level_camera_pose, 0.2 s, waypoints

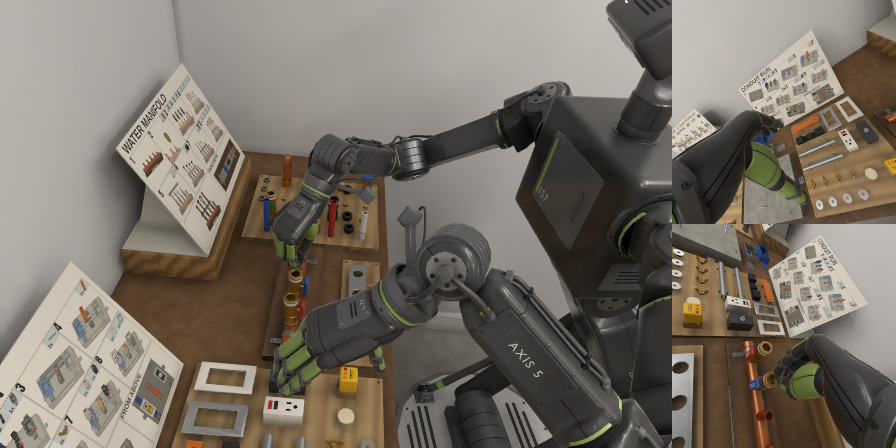R -24 682 701, 0 100 0, -68 0 -74, 0, tips 16 43 123, 23 55 125, 5 49 125, -10 42 59, -21 40 54. L 36 522 355, 0 100 0, 100 0 8, 96, tips 15 12 123, 21 -106 124, 4 -106 125, -13 -107 122, -28 -104 102. Base. Camera 1635, 5 64 77, 100 -8 0
R494670425500600500432500426000t500500500i500500500m500500500r500500500l500500500 L509631339500600500600500508096t500500500i500500500m500500500r500500500l500500500 B500500500

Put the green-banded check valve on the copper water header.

R493667429500600500430500428000t499495500i500503500m501506501r500500502l500500502
